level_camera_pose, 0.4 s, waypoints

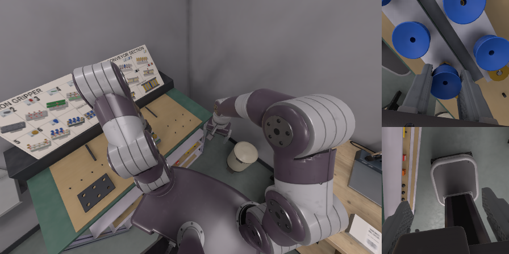R 124 570 318, 0 100 0, 92 0 -38, 94. L -251 646 351, 1 100 -1, -2 1 100, 35. Base. Camera 1632, 0 83 55, 100 0 0
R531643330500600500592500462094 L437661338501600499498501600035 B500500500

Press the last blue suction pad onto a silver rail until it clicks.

R531643329 L437664337501600499498501600025
